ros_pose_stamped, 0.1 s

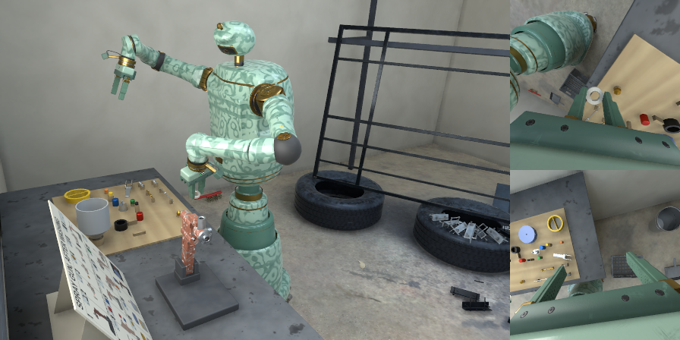R 469 -306 354, 35 0 -94, -1 -100 0, 110. L 356 219 100, -9 -31 -95, 96 24 -17, 29. Base. Camera 879 1394 708, -51 -78 -37, -85 53 4
right_pose: {position: {x: 0.4689, y: -0.3062, z: 0.3537}, orientation: {x: -0.984, y: 0.005, z: -0.177, w: 0.001}}
right_gripper: {position: 0.1100}
left_pose: {position: {x: 0.3555, y: 0.2185, z: 0.0999}, orientation: {x: 0.599, y: 0.784, z: -0.152, w: 0.060}}
left_gripper: {position: 0.0293}
base: {forward: 0.0000, left: 0.0000, turn_left: 0.000}

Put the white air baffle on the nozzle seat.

right_pose: {position: {x: 0.4684, y: -0.3045, z: 0.3544}, orientation: {x: -0.984, y: 0.005, z: -0.178, w: 0.000}}
left_pose: {position: {x: 0.3551, y: 0.2201, z: 0.0997}, orientation: {x: 0.599, y: 0.784, z: -0.152, w: 0.061}}
left_gripper: {position: 0.0193}
base: {forward: -0.0040, left: 0.0168, turn_left: -0.014}
